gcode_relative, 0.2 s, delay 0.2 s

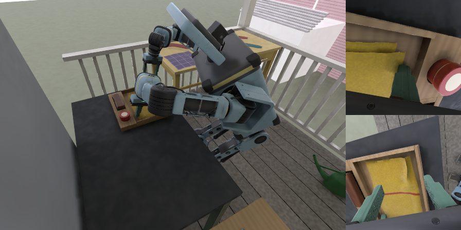R 472 -229 138, 24 10 -97, -89 -37 -26, 70. L 547 31 24, 32 13 -94, 87 35 34, 0. Base. Camera 406 784 706, -6 -73 -68, -100 7 1

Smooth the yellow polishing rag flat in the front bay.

T2 G91 G1 X-3.5 Y1.5 Z2.0
